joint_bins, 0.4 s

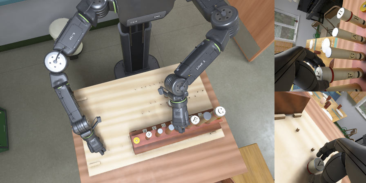R joints 74 54 -103 65 97 -25 -8, 613 -385 36, 0 0 -100, 97 26 0, 41, tips 13 13 104, 20 66 105, 5 66 105, -8 34 56, -18 33 50. L joints 108 8 -113 76 65 -61 41, 650 1 274, 24 41 -88, -87 49 -1, 26, tips 10 -20 104, 20 -58 105, 5 -59 105, -9 -36 47, -18 -36 42. Torso joints 873. Base. Camera 753 -219 1133, -32 8 -94, 27 96 -1

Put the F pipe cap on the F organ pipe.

128 128 129 127 129 128 127 119 128 130 128 128 127 128 128 125 128 128 128 128 128 128 128 129 128 129 127 129 128 127 35 128 133 132 128 126 129 128 126 129 128 128 128 128 128 128 128 128 128 128
